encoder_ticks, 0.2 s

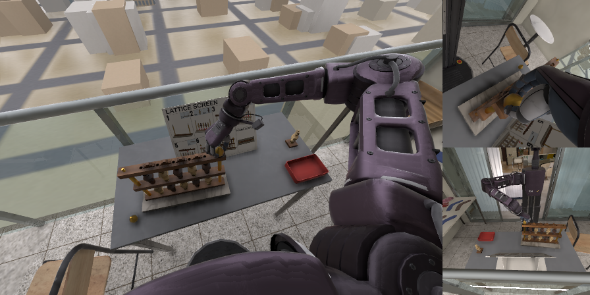R joints 99 46 -114 107 121 -53 -62, 414 -93 280, 3 -8 -100, -31 95 -8, 18, tips 14 24 104, 20 54 105, 4 56 105, -9 36 47, -18 35 43. Torso joints 811. Base. Head -15 54. Camera 121 -22 722, 56 -14 -81, -25 -97 0
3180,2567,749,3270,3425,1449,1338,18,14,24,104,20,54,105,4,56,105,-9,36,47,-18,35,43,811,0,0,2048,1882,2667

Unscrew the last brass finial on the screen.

3151,2485,781,3168,3493,1263,1024,4,12,43,97,19,46,102,5,46,101,-9,36,47,-18,35,43,812,0,0,2048,1882,2666
